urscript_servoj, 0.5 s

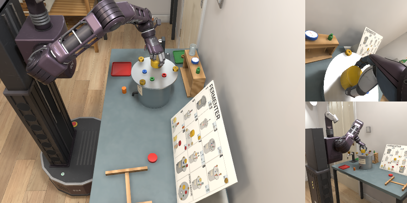R joints 127 -11 -131 85 -70 80 -45, 494 42 957, 0 0 -100, 53 -85 0, 53, tips 11 5 104, 20 71 105, 5 70 105, -8 36 47, -18 35 42. Torso joints 585. Base. Camera 453 -858 1722, 2 65 -76, 100 -2 1
servoj([2.2186, -0.1864, -2.2843, 1.4858, -1.2193, 1.4034, -0.7828])
rq_move(86)
set_thumb([0.011, 0.005, 0.104])
set_index([0.020, 0.071, 0.105])
set_middle([0.005, 0.070, 0.105])
set_ring([-0.008, 0.036, 0.047])
set_little([-0.018, 0.035, 0.042])
set_torso([0.585])
set_base([0.000, 0.000, 0.0000])

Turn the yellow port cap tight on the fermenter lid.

servoj([2.1673, 0.1480, -2.1305, 1.8619, -1.7771, 1.0997, -1.2955])
rq_move(43)
set_thumb([0.013, 0.000, 0.104])
set_index([0.020, 0.079, 0.105])
set_middle([0.005, 0.079, 0.106])
set_ring([-0.008, 0.034, 0.054])
set_little([-0.018, 0.033, 0.048])
